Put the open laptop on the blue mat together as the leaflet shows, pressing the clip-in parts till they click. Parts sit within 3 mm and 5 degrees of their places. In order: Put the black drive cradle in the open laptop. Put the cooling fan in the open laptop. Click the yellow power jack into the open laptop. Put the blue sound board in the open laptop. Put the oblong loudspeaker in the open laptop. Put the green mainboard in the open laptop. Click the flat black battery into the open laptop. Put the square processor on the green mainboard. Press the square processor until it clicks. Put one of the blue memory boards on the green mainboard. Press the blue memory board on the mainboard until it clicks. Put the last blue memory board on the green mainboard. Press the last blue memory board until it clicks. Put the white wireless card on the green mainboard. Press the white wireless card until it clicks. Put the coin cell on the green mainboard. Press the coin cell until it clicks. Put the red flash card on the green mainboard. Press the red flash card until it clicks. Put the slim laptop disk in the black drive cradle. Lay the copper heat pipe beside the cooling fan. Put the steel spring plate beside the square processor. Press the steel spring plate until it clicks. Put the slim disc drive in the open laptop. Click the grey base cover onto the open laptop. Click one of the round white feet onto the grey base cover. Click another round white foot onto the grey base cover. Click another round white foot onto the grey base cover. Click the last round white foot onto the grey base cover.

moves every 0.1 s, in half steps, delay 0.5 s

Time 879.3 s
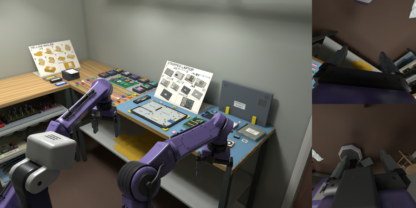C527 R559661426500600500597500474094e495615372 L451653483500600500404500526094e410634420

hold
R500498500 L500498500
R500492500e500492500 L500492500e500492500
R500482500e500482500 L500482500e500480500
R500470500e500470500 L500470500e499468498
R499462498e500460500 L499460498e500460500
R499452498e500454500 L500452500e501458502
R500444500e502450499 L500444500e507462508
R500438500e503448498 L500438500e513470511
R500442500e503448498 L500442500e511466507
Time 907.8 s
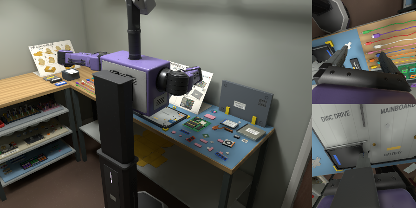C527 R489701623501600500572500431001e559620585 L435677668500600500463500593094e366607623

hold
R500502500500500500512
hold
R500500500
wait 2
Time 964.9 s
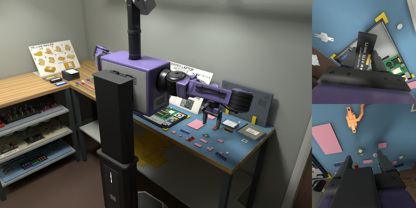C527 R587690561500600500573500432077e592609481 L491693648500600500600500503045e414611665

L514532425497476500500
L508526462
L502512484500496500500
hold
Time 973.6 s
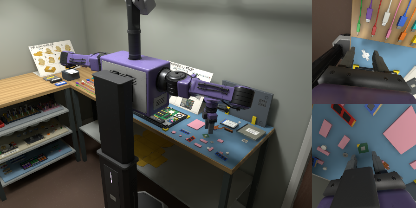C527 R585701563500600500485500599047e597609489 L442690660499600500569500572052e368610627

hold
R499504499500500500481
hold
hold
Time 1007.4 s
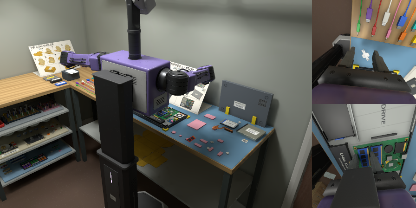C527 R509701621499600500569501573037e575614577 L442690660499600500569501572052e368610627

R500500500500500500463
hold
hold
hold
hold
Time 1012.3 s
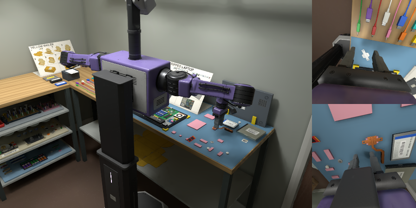C527 R603696569499600501568500573035e598608491 L442690660499600500569501572052e368610627

hold
hold
hold
hold
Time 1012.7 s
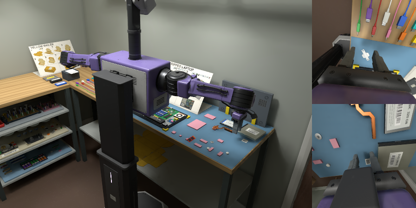C527 R626696556499600500568500573035e595608485 L442689660499600500569500572052e368610627

hold
hold
hold
hold
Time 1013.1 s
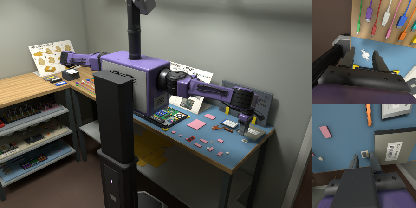C527 R632696553500600500568500573035e595608485 L442690660499600500569500572052e368610627

R510512493
R519528485
R519546485
R513552490
R506548497
R501538499
R500522500
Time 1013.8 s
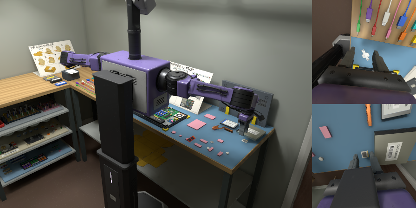C527 R633697552500600500568500573035e595608486 L441690660499600500569500572052e368610627

hold
hold
hold
R500504500500500500485
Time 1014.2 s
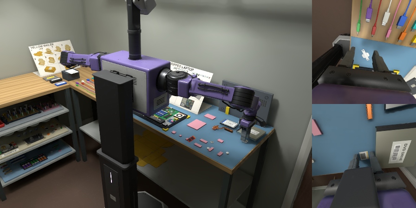C527 R635705550500600500568500573035e596609488 L442689660499600500569501572052e368610627

hold
hold
hold
hold
hold
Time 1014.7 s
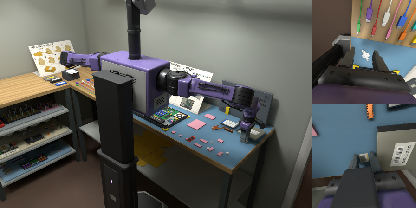C527 R635707550500600500568500573035e597609489 L441690660499600500569500572052e368610627

hold
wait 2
R500504500500500500490
hold
hold
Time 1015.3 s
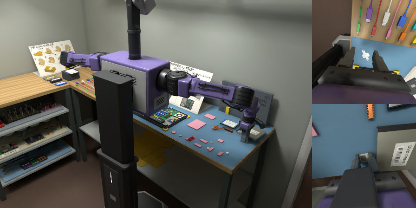C527 R635707550500600500568500573026e597609489 L441690660499600500569500572052e368610627

R499476501
R490448507
R460430533
R424438563
R396458585
R386478597e518496541
R381494599e523498558
R380500600501502501500e526498575
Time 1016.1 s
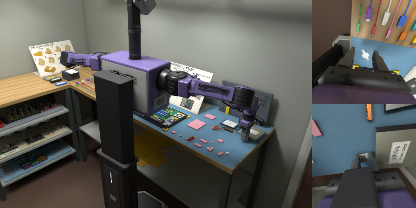C527 R633700552500600500568500573026e595608486 L442689660499600500569501572052e368610627

R378500599e527496588 Le500498500
R380498600e524492602
R377498600e521494613
R380498600e514496623
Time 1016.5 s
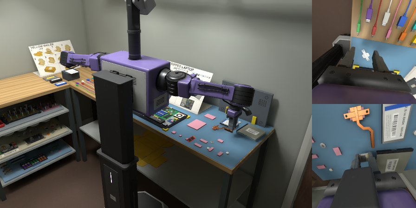C527 R616695566501600500568499573026e597607490 L441690660499600500569501572052e368610627

R380500600e504500630
R381500599e493500633
R380498600501502501500e481502638
R378500599e467506635
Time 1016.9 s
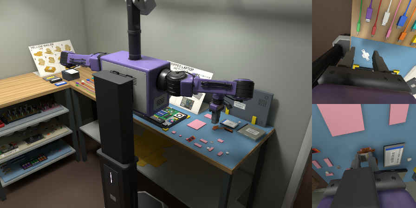C527 R592695586501600500569499573026e603606510 L442689660499600500569500572052e368610627

R380500600e454504637
R381498602e443506631
R381498602e432510625
R380500600e421514619
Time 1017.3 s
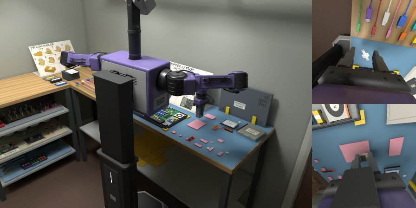C527 R571695604501600500569500573026e602606534 L442690660499600500569501572052e368610627

R383504597e414520606
R390508593e410522594
R413516577e418526574
R438524554e436526551
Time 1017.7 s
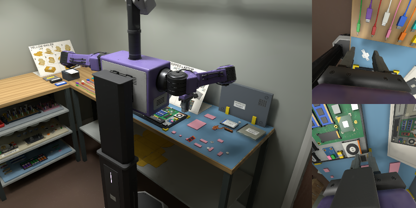C527 R549695622500600500569500572026e592607558 L442690660499600500569501572052e368610627

R468518531e464518526
Re487508507
hold
hold
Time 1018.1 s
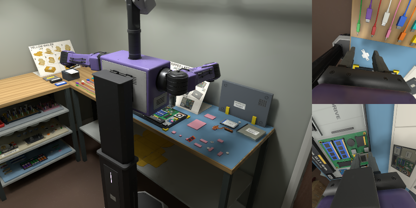C527 R531696636500600499569500572026e580610572 L442689660499600500569500572052e369610627

hold
hold
hold
hold
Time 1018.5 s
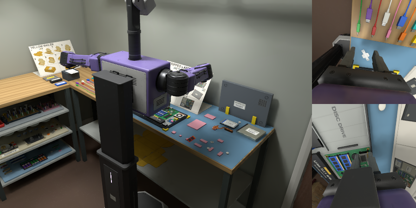C527 R525698642500600500569500572026e572613579 L442689660499600500569500572052e368610627

hold
hold
R500504500501500501500
R500510500501500504500
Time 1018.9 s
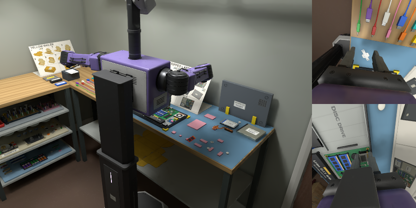C527 R525699642500600500569500572026e572613579 L441690660499600500569501572052e369609628

R501514499
R501514499
R501512499
R499510499
hold
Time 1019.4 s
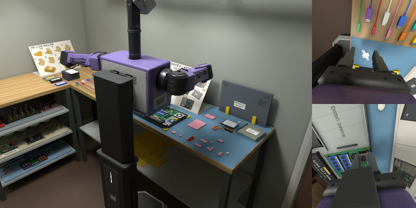C527 R525699642500600501569500572026e572613579 L442690660499600500569501572052e369609627

hold
R500502500
hold
hold
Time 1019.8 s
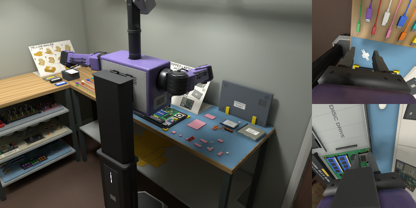C527 R525701642498600501569501572026e572615578 L442690660499600500569501572052e369609627

R500502500500500500510
R500500500500500500508
hold
R500498500
R500490500
R500484500
R500484500
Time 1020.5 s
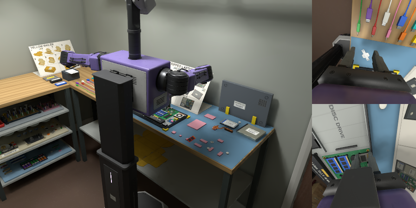C527 R525702642498600501569500572035e572615578 L441690660499600500569500572052e369609627

hold
hold
hold
R501500499500500500466
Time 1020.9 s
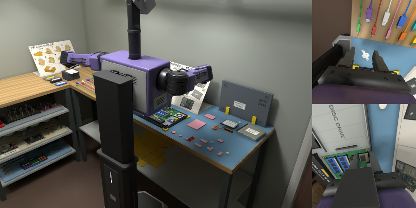C527 R525701642498600501569500572034e572614578 L442690660499600500569501572052e369609627

hold
hold
R500500500
hold
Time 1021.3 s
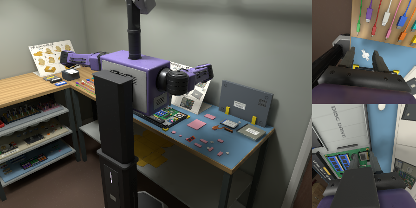C527 R525699642498600501569500572034e573613578 L442690660499600500569501572052e369609627

hold
R501506499
R504512496501500501500
R503516494
R503518497
R500520497e499520499
R500528497e496520501
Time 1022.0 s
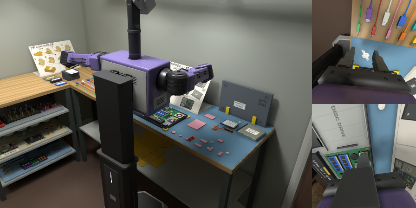C527 R525699642498600501569500572000e573613578 L442690660499600500569501572052e369609627

R500532497e494520503
R500534497e493518504
Re497522497
R500530497
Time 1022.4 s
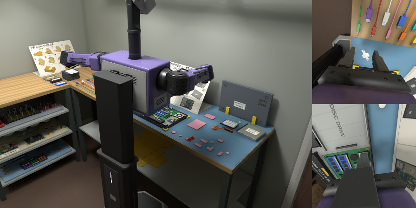C527 R526701641498600502569500572000e573614578 L442689660499600500569500572052e369609627

R500516497499500501500
R500500497
R500488497
R500478497
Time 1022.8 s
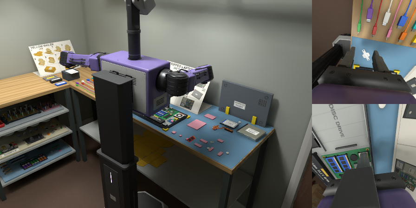C527 R526701641498600502569499572000e573615578 L441689659499600500569500572052e368610627

R500476497
hold
hold
hold
